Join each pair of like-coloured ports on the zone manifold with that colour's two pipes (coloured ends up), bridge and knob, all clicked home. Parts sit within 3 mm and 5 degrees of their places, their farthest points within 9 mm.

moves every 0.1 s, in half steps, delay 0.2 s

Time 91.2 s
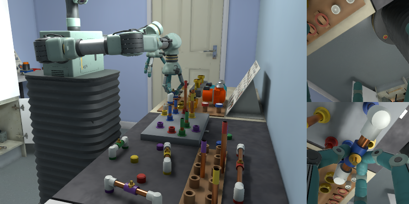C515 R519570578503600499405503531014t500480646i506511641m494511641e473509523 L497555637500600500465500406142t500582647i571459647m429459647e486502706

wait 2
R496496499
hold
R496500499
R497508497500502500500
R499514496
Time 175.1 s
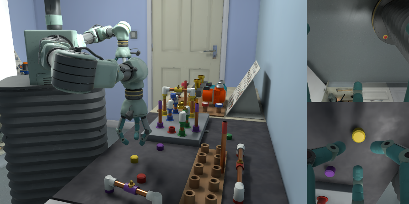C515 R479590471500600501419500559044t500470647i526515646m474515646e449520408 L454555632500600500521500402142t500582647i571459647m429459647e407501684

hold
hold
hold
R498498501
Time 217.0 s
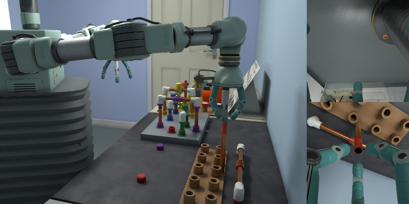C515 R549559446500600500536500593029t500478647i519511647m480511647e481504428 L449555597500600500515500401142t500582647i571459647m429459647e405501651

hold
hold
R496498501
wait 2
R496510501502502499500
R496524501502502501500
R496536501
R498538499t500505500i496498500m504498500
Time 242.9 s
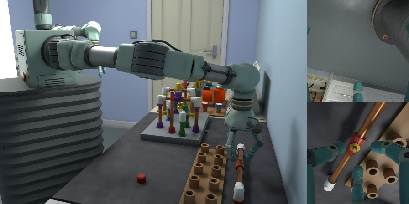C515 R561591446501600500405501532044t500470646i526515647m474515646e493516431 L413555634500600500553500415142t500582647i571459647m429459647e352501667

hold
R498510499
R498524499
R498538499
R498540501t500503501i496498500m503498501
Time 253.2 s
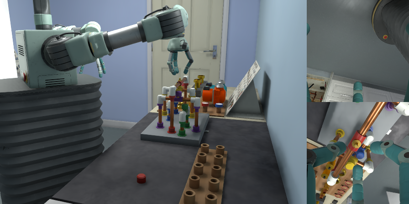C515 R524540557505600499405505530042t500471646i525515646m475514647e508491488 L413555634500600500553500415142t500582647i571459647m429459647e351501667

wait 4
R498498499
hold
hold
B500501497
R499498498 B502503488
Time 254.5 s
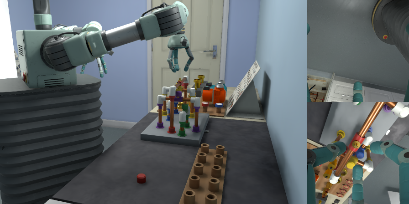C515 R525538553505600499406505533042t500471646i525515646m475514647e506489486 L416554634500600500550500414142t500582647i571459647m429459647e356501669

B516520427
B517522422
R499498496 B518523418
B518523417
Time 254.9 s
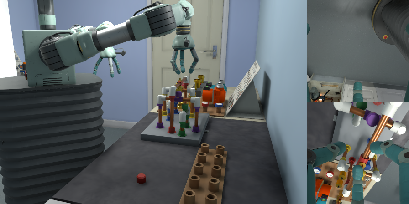C515 R529538538505600498413505548042t500471646i525515646m475514647e499489475 L435555636500600500535500406142t500582647i571459647m429459647e381501680

B518523419
B516521424
B515519431
B512517441
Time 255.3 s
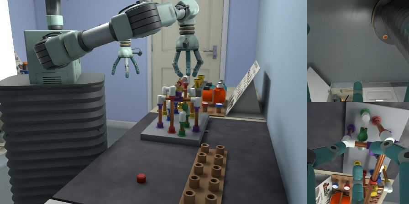C515 R530538519505600497424505565042t500471646i525515646m475514647e486489461 L457555633500600500516500401142t500582647i571459647m429459647e417501688

B510514453
B507510466
B504505480
hold
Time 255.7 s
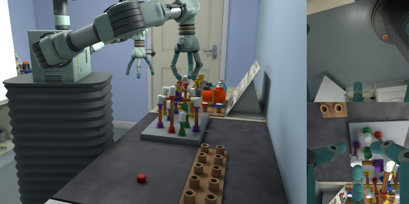C515 R527538501504600496438505578042t500471646i525515646m475514647e474489453 L478555627500600500497500400142t500582647i571459647m429459647e445501688

hold
hold
hold
hold
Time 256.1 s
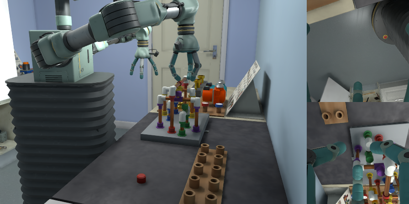C515 R526538497504600496441505580042t500471646i525515646m475514647e472489452 L481555625500600500493500400142t500582647i571459647m429459647e451501688

R492494488t500499500i501500500m499501500
R479488473
R459484441
R440486414502498501500
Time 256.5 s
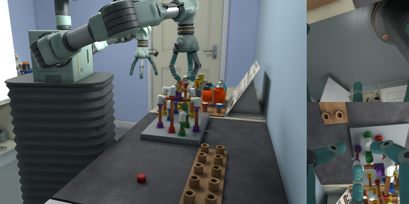C515 R526538497504600496441505580042t500471646i525515646m475514647e472489452 L481555625500600500493500400142t500582647i571459647m429459647e450501688

R424494389
R419506378503498503500
R416522375503498503500
R417536379
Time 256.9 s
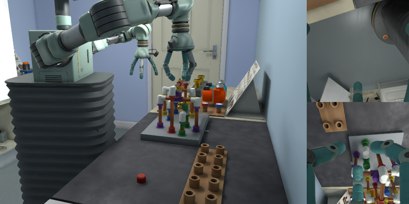C515 R519536486504600497440505580044t500470646i526515646m474515647e464489442 L481555625500600500493500400142t500582647i571459647m429459647e450501688

R420552382501498504500
R423566390501498504500
R428580394
R433592403501498502500
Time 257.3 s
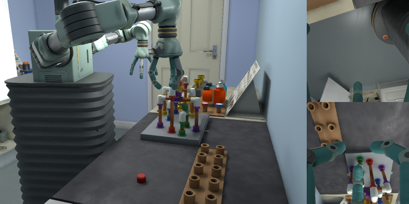C515 R506541467502600498439503580044t500470646i526515646m474515647e448494427 L481555625500600500493500400142t500582647i571459647m429459647e450501688

R438604412501498502500
R444614421
R452622431501498502500
R457628440
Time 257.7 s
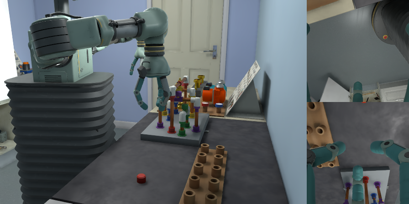C515 R497552453501600499439501579044t500470646i526515646m474515647e434503417 L481555625500600500493500400142t500582647i571459647m429459647e451501688

R465634452
R471636461
R480628475502500499500
R487612483
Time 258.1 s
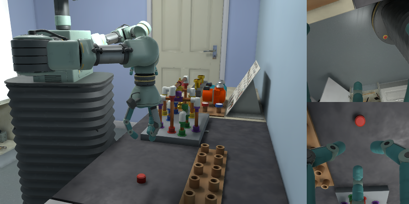C515 R489575441500600499438500578044t500470646i526515646m474515647e424512413 L481555625500600500493500400142t500582647i571459647m429459647e451501688

R491584492
R494556495
R498530499
hold
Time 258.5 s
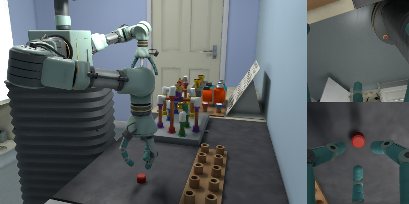C515 R486593438500600500438499578044t500470646i526515646m474515647e422518412 L481555625500600500493500400142t500582647i571459647m429459647e451501688

hold
hold
hold
hold
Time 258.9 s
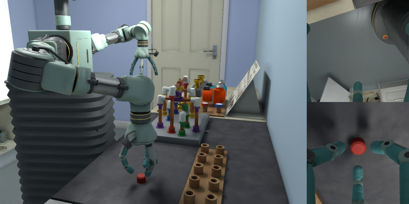C515 R486598437500600500438500578044t500470646i526515646m474515647e423519412 L481555625500600500493500400142t500582647i571459647m429459647e451501688

hold
R499496504
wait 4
R498510499
R498524499498498501500t500504500i497498500m504498500
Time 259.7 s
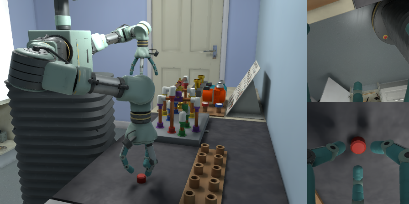C515 R486598438500600500438500578044t500470646i526515646m474515647e423519412 L481555625500600500493500400142t500582647i571459647m429459647e451501688

R498534499t500505500i496498500m505497500e511506503
R498536501e514506504
R498528501t500505500i496498500m505497500e514504504
R498520501t500505500i496498500m505497500
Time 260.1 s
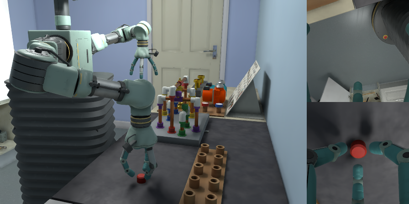C515 R486601437500600500437500578037t500474646i524513646m477513647e424520413 L481555625500600500493500400142t500582647i571459647m429459647e451501688

Ri496498500m505497500
Rt500505500i496498500m505497500
Rt500505500i496498500m505497500
Rt500502499i497498499m504498498
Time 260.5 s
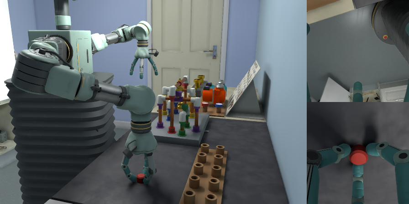C515 R486605437500600500437500578027t500479646i520511646m482510647e425521413 L481555625500600500493500400142t500582647i571459647m429459647e451501688

Rt500508496i488493494m513493493
Rt500515492i480488488m520488487
hold
Rm518490489
Rm517491490
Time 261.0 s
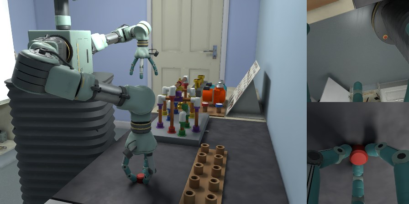C515 R486605437500600500437500578022t500481646i518510646m485509646e425521413 L481555625500600500493500400142t500582647i571459647m429459647e451501688

hold
R498490501
R499474502
R500446506
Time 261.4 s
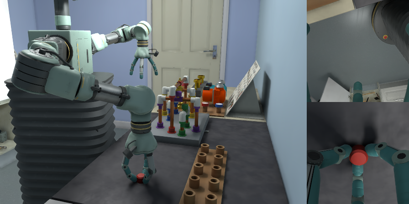C515 R486605437500600500437500578022t500481646i518510646m485508645e425521413 L481555625500600500493500400142t500582647i571459647m429459647e451501688

R503410516
R507382529
R513366544
R519364561
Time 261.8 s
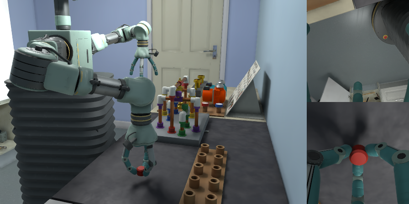C515 R486597439500600500437500578022t500481646i518510646m485508645e424519413 L481555625500600500493500400142t500582647i571459647m429459647e451501688

R523368575t500517491i478487487m520489488
R527376588
R530384598e574448532
R533394607t500516492e583444539
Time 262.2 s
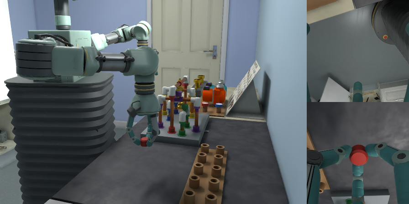C515 R490576448500600499437501578021t500481646i518510646m485508645e427513413 L481555625500600500493500400142t500582647i571459647m429459647e451501688

R535402615
R537410621
R540418626
R542426630
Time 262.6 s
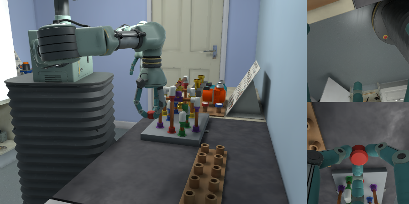C515 R495560464500600499437501578021t500482646i518510646m485508645e439505419 L481555625500600500493500400142t500582647i571459647m429459647e451501688

R543436633
R543442635
R544450637
R543456640
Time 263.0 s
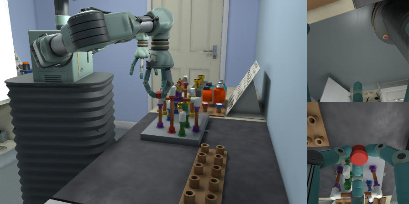C515 R502549484500600499437500578021t500482646i518510646m485508645e454497430 L481555625500600500493500400142t500582647i571459647m429459647e451501688

R543464642
R546470643m520490489
R546476643
R546482645
